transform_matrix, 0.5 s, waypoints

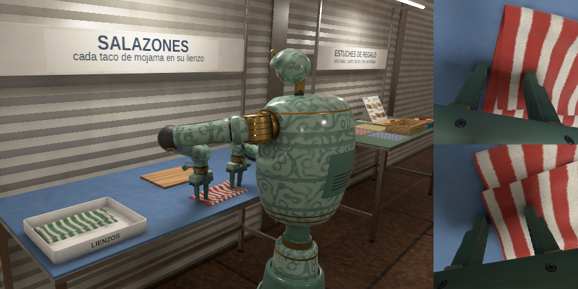R 419 -60 17, -1 6 -100, -6 100 6, 44. L 401 178 18, 0 -5 -100, 8 -100 5, 43. Base. Camera -756 1182 643, 71 -67 -24, -68 -73 2
right matrix: -0.998 -0.059 -0.006 0.419 -0.059 0.997 0.056 -0.060 0.003 0.057 -0.998 0.017; gripper: 0.044
left matrix: 0.997 0.079 -0.001 0.401 0.078 -0.996 -0.051 0.178 -0.006 0.051 -0.999 0.018; gripper: 0.043
base: 0.000 0.000 0.000

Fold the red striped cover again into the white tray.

right matrix: -0.998 -0.058 -0.004 0.419 -0.058 0.997 0.057 -0.059 0.000 0.057 -0.998 0.012
left matrix: 0.997 0.078 0.003 0.401 0.078 -0.996 -0.051 0.178 -0.001 0.051 -0.999 0.011
